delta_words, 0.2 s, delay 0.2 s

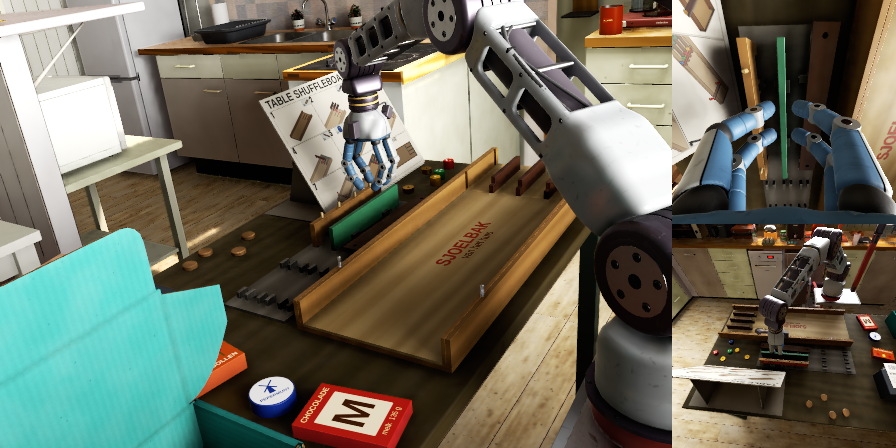R 21 447 1260, 1 100 0, 82 -1 -57, 18, tips 19 -17 146, 18 17 147, -18 17 146, -18 -17 147. Base. Camera 543, -5 39 92, 99 12 0

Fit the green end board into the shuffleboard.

R left 19 down 22 near 25 close 1t500501500i500500500m500499500r500500500 B500500500
